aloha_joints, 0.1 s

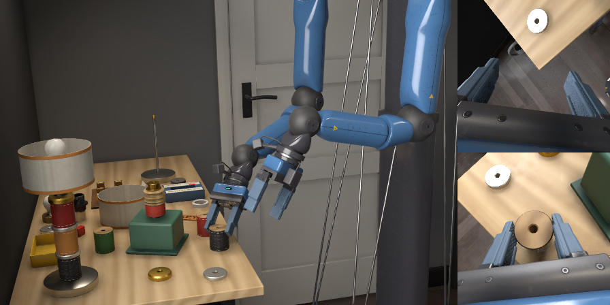R joints -14 -4 80 22 -31 151, 529 -58 54, 65 36 -67, 49 -87 0, 51. L joints -10 -3 107 0 -75 113, 522 137 164, 49 -9 -87, -86 -24 -46, 94. Torso joints 816. Base. Camera 1283 1199 659, -52 -82 -26, -84 54 -4
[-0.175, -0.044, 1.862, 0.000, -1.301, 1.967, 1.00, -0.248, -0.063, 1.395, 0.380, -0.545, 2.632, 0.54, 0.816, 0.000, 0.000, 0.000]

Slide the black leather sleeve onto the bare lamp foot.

[-0.176, -0.045, 1.864, -0.001, -1.301, 1.968, 1.00, -0.242, -0.088, 1.499, 0.344, -0.621, 2.675, 0.44, 0.816, 0.000, 0.000, 0.000]
